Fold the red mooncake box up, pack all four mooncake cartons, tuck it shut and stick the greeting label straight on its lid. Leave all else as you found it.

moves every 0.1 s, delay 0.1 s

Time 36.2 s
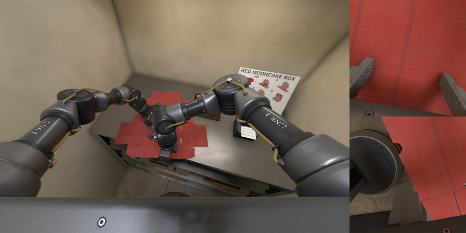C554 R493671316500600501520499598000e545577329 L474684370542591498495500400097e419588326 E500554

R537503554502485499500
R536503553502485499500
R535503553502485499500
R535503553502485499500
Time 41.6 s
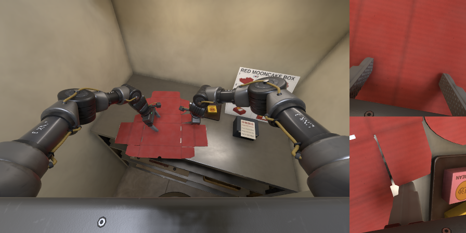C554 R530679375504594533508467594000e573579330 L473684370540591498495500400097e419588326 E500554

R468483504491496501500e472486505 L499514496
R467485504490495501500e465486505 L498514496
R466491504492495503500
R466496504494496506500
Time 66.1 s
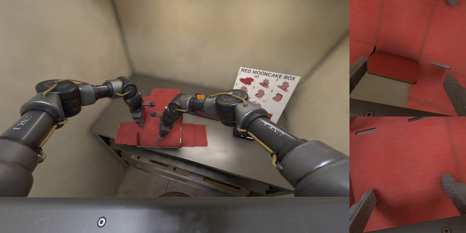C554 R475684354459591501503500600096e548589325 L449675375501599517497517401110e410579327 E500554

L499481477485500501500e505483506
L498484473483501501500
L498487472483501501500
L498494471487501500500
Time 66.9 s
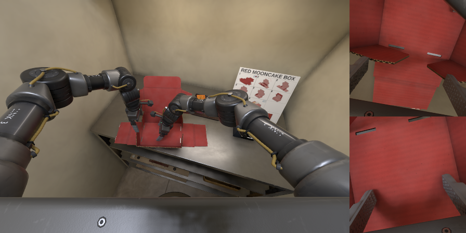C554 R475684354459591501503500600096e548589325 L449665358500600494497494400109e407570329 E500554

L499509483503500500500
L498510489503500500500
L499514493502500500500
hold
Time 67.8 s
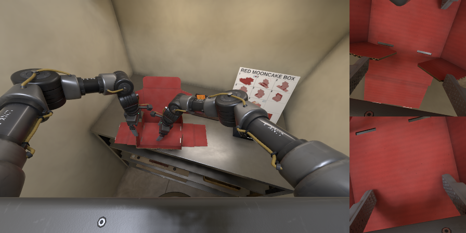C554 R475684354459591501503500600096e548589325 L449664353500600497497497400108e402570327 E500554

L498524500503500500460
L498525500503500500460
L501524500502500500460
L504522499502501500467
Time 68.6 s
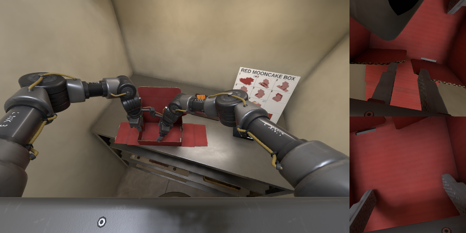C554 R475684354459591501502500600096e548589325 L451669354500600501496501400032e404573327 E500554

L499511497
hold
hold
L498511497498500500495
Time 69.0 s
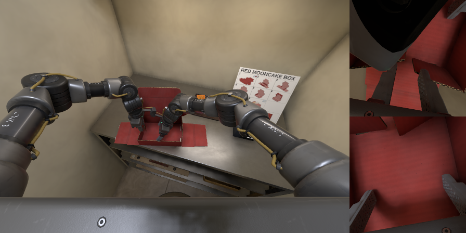C554 R475684354459591501502500600096e548589325 L452669354500600502496502400032e405573327 E500554

hold
L498510498
hold
hold
hold
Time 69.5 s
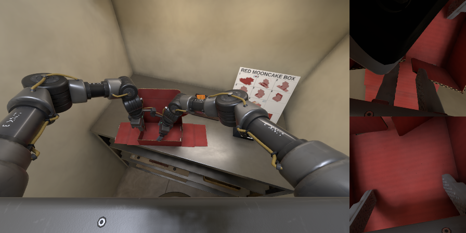C554 R475684354459591501502500600096e548589325 L452670354500600501496501400026e405574327 E500554

L498509499
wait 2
R510494493498500499460
R519473490498501498460
R527456492498504497460e543471516
R532452494498507496460e539466515
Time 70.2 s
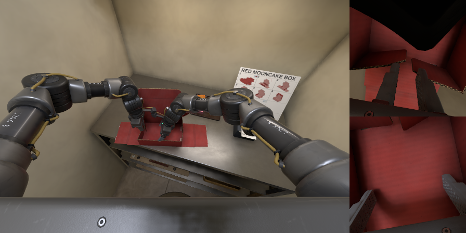C554 R479681351460592500503501600094e555587326 L453670353501600501496501400025e406573326 E500554

R536466494496511493460
R538478496495515490460
R538487498495517489460
R539488499495518488464
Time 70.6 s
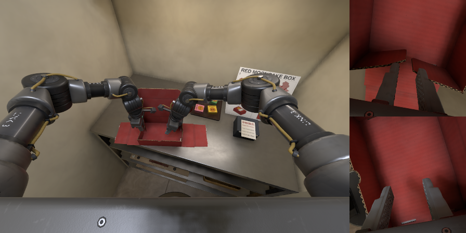C554 R491666349468595502516504599036e567576331 L453670353501600501496501400026e405573327 E500554

R540490498495518488500
R540490498495518488500
R539492499495518490500e512488502
R538495499496519491500 L498509498
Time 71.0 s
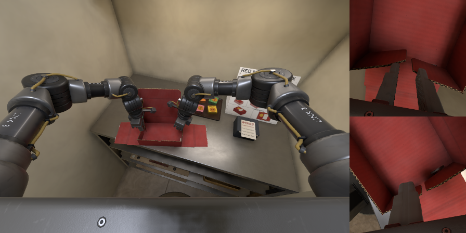C554 R506662348482598502540505592000e573572331 L453670353501600501496501400026e405573326 E500554

R538500501497521493500
R536504502498521495500 L498510498
R536507502498521496500 L498511498
R535507502498521497500
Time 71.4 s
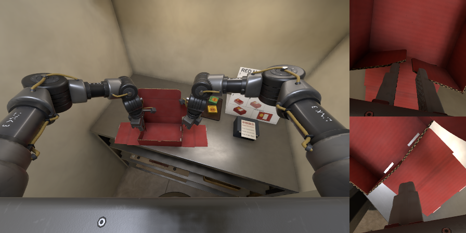C554 R521661347492600501563504578000e580570331 L453670353501600501496501400025e405574326 E500554

R534507503498522497500 L498512498
R534507503498522497500
R534507503499521497500 L498510498
R534509503499521497500e521502493
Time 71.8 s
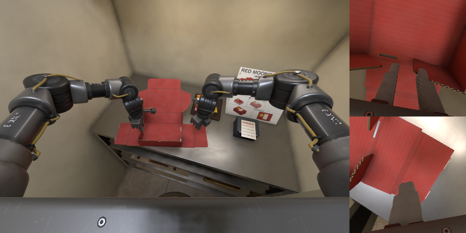C554 R534663348496600500582503557000e589572328 L452671353500600500496500400027e406574326 E500554

R534516504500521497500 L498511498
R532524504500520498500
R527535504501518499500
R521540505502514500500
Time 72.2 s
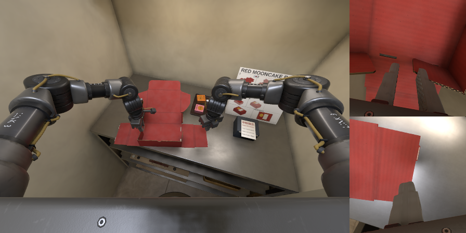C554 R547669349500600501595500532000e596575325 L452671353500600499496499400026e406574326 E500554

R511530504502508500500
R504513502
R499502501
hold
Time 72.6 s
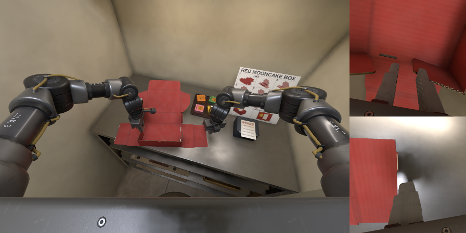C554 R553680350500600502598500519000e599582322 L452671353500600499496499400027e405574326 E500554

hold
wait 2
R499500500
R499500499
hold
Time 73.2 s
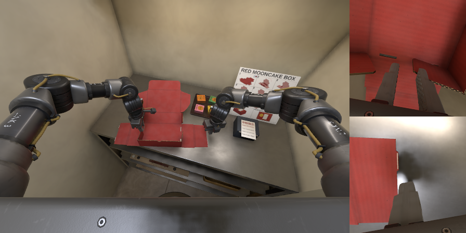C554 R553680350500600503598500519000e599582322 L452671353500600499496499400026e406574326 E500554

hold
R499500501
hold
R495489500500498499540 L498504499501500500540
R489468497499493499540 L498491499501500500540
R479454496498487500540e494471512 L499481500501500500540
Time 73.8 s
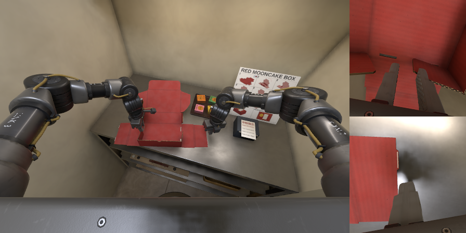C554 R552679349500600503598499520002e599582322 L452671353500600499496499400027e406574326 E500554

R471456495499482502540e490469513 L500475503501500500540
R465468495500480503540e482471514 L500479504500499500540
R464480497501479504540e479479512 L500486505500500500540
R464488500501479505537e480488509 L501492507500500500534
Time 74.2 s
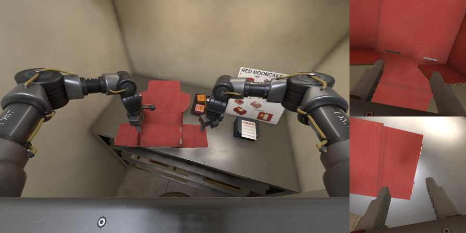C554 R543663348498600502592501539059e596571326 L452663353500600500496500400074e404569327 E500554

R462491500501479506500e481494507 L500494508
R462492500502480505500 L500494507
R462491500502480505500 L500493506
R463491499502479505500 L500494506
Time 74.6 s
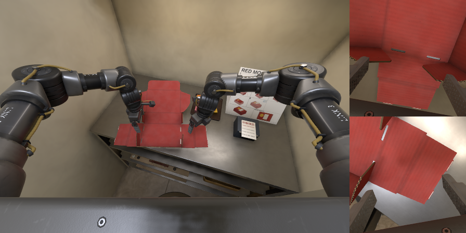C554 R528659347491600502577506563096e588567329 L452660356500600500496500400108e405567327 E500554

R463492500502479506500 L500494508
R463495502503480507500 L499496512
R463499504504481507500 L499497517501500500500
R463502506505480508500 L499499521502500500500
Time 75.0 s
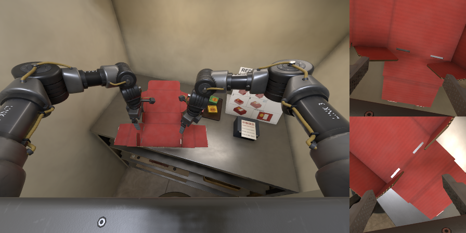C554 R514656348483599501557509582096e581566331 L452658359500600500496500400108e406566328 E500554

R464504507506480508500 L499500524503500500500
R464506507506481508500 L498500525
R464507507506482508500 L498500525502500500500
R462513507505482508500 L499499522502500500500
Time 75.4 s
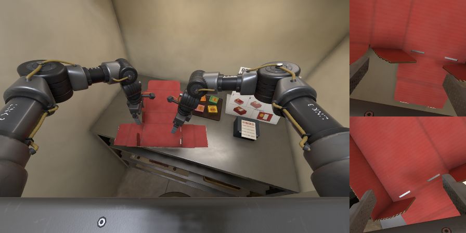C554 R500657350473596502532507594096e574568331 L452658368500600502496502400108e410565329 E500554

R460524506505484508500 L499500517502500500500
R458536505504487507500 L499500511
R460543504503490505500
R467545502502493504500 L499500501501500500500
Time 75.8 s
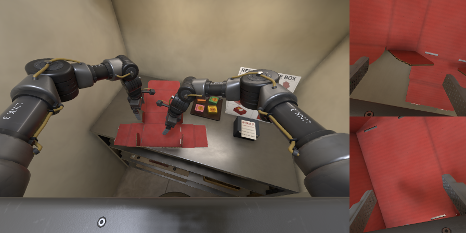C554 R485665352463593501511503599096e563576330 L451657375500600504496504400108e414565330 E500554

R479544499502496502500
R490536498
R498522498
R501510499
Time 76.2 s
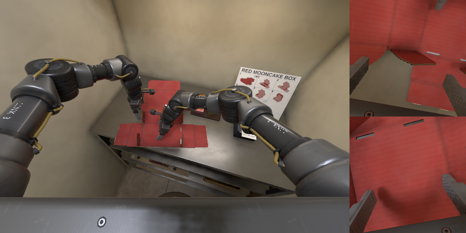C554 R476682353460592500503502600096e550587325 L451657375500600505496505400108e414565330 E500554

R501506499
R501505499
hold
hold
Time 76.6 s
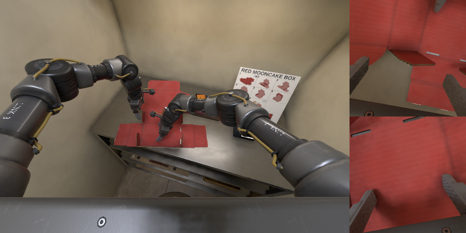C554 R475684353459591501504500600096e549589324 L451657375500600505496505400108e413565330 E500554

hold
hold
hold
hold
hold
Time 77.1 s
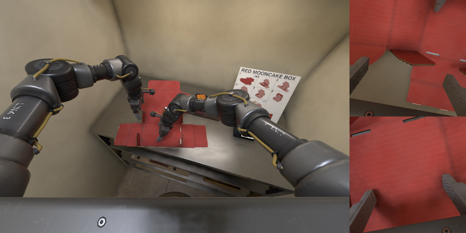C554 R475684353459591501504500600096e549589324 L451657375500600505496505400108e413565330 E500554

L500499500
hold
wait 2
R501506498 L500507499
R501507498 L500513496501500500500
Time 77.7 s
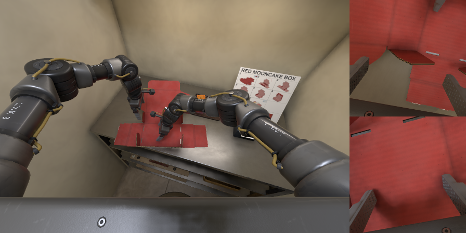C554 R475684353459591501504500600096e549589324 L451657375500600505496505400108e413565330 E500554

R501508498 L499517494501499500500
R501509497 L498517493e495507497
R501510497 L499517494501499499500
R501511496 L499517494
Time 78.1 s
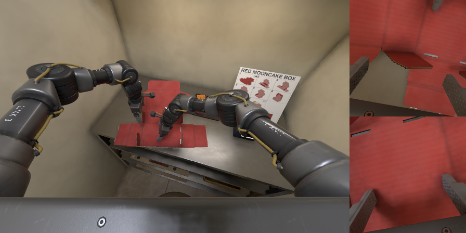C554 R475684353459591501504500600096e549589325 L451662373500600506497506400108e412568330 E500554

R501513496 L499517495501499500500
R502514496 L499516495501499500500
L499511497
hold
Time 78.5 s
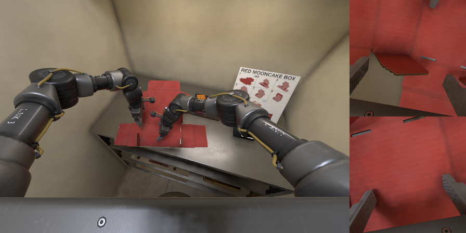C554 R475684353459591501504500600096e549589325 L450668371500600508498508400108e411572329 E500554

hold
L500501500
L500500494498500500500
L499498488495500500500
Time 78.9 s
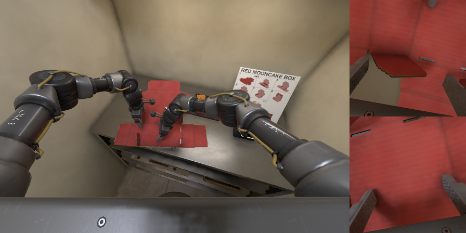C554 R475684353458591501504500600096e549589325 L450670370501600508498508400108e410572328 E500554

L499493482491500500500
L499489479488500500500
L499490477488501501500
L499493477491501501500
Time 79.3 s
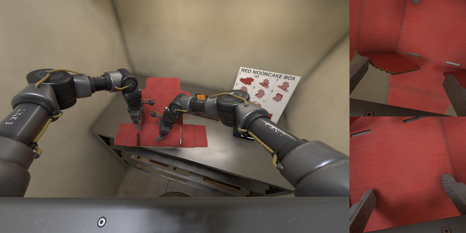C554 R475684353458591501504500600096e549589325 L450667364500600499498499400108e409571329 E500554

L500498478495500500500
L499501480
L499504483502500500500
L499505486505500500500
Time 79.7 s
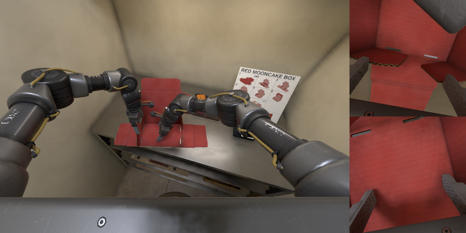C554 R475684353458591501504500600096e549589325 L450665356500600492498492400108e406570328 E500554

L500507491505500500500
L499507497503500499500
hold
hold
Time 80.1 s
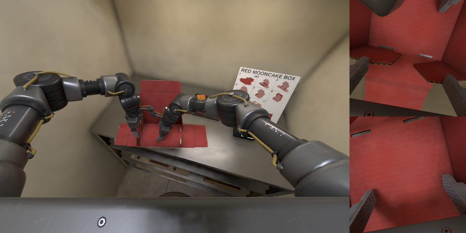C554 R475684354458591501504500600096e549589325 L450665351500600497498497400108e402571326 E500554

L499508501501500500500
hold
hold
L499511501502500500460
L499514502503500500460
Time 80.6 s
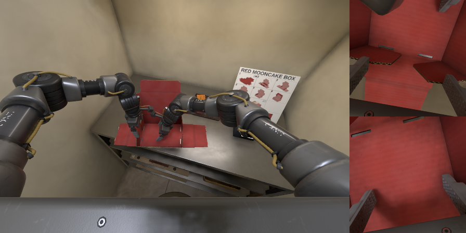C554 R475684354458591502504500600096e549589325 L450665351500600497498497400108e402571326 E500554

L499516502502500500460
L499517502502500499464
L501516502
L502513502
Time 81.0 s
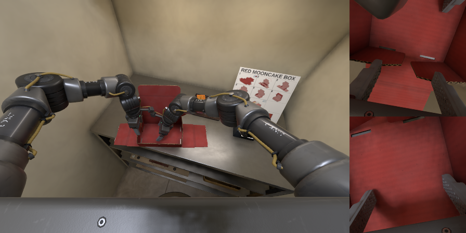C554 R475684353458591501504500600096e549589325 L450667352500600499498499400066e403573326 E500554

L505512501
L506512500
L505512500
L502512500499500500500
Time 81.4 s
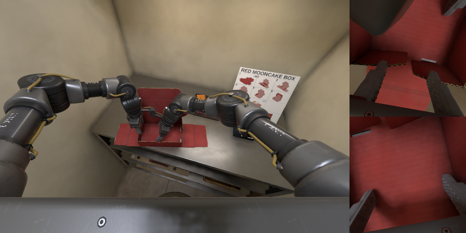C554 R475684354458591502504500600096e549589325 L452668353500600501498501400059e403573327 E500554

hold
hold
R510493493498500499460e515490507
R519473490498501498460
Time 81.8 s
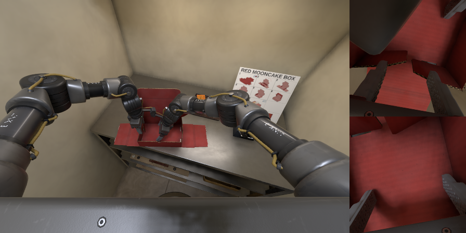C554 R475684354458591502504500600096e549589325 L452668353500600501498501400059e404574327 E500554

R527455492499503497460
R532453493498506496460
R536466494497511493460
R538479495495515490460
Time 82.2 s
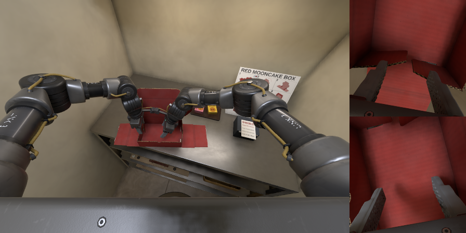C554 R484671349461592502507501600061e563580330 L452668352500600501497501400059e404574326 E500554

R539487496494517488460e516482504
R540489497494518488460
R540490496495518487500
R540490497495518488500
